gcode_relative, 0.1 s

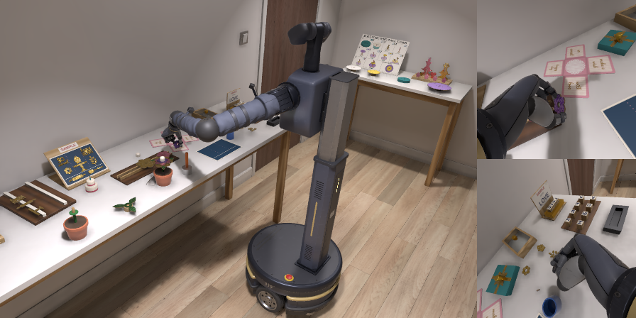R 513 -109 110, 67 39 -63, 29 -92 -26, 0, tips 21 44 80, 17 47 124, 6 43 74, -10 40 66, -23 39 59. L 569 333 71, -7 -31 -95, -100 3 7, 22, tips 15 -21 124, 16 -71 125, 6 -45 62, -10 -43 56, -22 -42 51. Base. Camera -756 1600 1005, 52 -70 -49, -79 -61 4

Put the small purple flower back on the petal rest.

T2 G91 G1 X2.5 Y27.8 Z-1.6 A4.4 B-0.3 C0.6 S6.8
